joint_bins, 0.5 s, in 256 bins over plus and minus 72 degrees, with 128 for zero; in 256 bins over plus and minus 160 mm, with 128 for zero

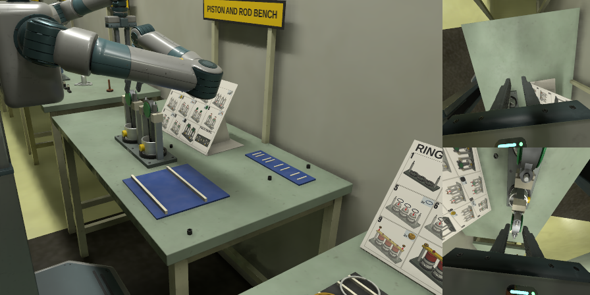R joints 73 26 -73 132 77 -74 13, 416 68 237, 0 55 -83, -100 0 0, 36. L joints 94 65 -75 117 100 -106 145, 501 371 324, 0 -1 -100, 100 2 0, 30. Torso joints 801. Base. Camera -129 -1360 604, 52 77 -38, 83 -56 1

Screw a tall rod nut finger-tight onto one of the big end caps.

139 146 136 129 153 118 115 71 119 107 124 135 119 136 140 61 128 128 128 128
